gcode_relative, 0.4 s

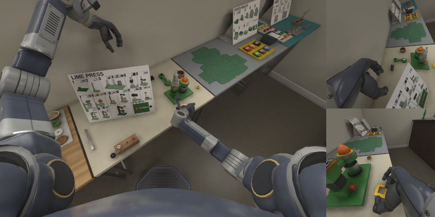R 552 -139 17, 64 20 -74, 30 -96 0, 32, tips 16 14 108, 16 80 109, 6 44 74, -10 40 66, -22 39 60. L 662 231 366, -15 -19 -97, -93 36 8, 42, tips 15 -19 124, 24 -75 125, 6 -75 125, -10 -41 66, -22 -39 60. Base. Head 0 58. Camera 104 1 700, 53 0 -85, 0 -100 0

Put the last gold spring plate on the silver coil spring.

T1 G91 G1 X0.2 Y-0.2 Z-14.7 A0.0 B0.0 C0.0 S32.5
T2 G91 G1 X-0.5 Y0.1 Z0.3 A0.0 B0.0 C0.0 S41.7
